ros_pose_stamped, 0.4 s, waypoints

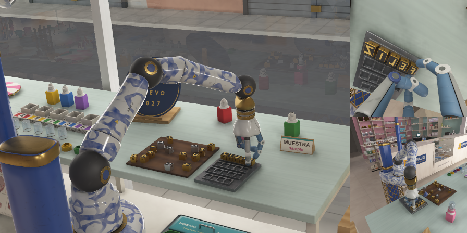R 549 -281 41, 2 0 -100, -18 -98 0, 39, tips 0 28 103, 23 13 147, -24 13 147. Base. Camera -1085 -830 938, 83 41 -39, 41 -91 -9
pose: {position: {x: 0.5486, y: -0.2815, z: 0.0407}, orientation: {x: 0.996, y: -0.091, z: 0.009, w: 0.000}}
gripper: {position: 0.0388}
thumb: {thumb_x: 0.0000, thumb_y: 0.0282, thumb_z: 0.1027}
index: {index_x: 0.0234, index_y: 0.0133, index_z: 0.1468}
middle: {middle_x: -0.0237, middle_y: 0.0131, middle_z: 0.1471}
base: {forward: 0.0000, left: 0.0000, turn_left: 0.000}

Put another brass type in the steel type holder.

pose: {position: {x: 0.5512, y: -0.2717, z: 0.0641}, orientation: {x: 0.997, y: -0.079, z: 0.010, w: 0.000}}
gripper: {position: 0.0386}
thumb: {thumb_x: 0.0000, thumb_y: 0.0284, thumb_z: 0.1019}
index: {index_x: 0.0238, index_y: 0.0126, index_z: 0.1470}
middle: {middle_x: -0.0244, middle_y: 0.0136, middle_z: 0.1472}
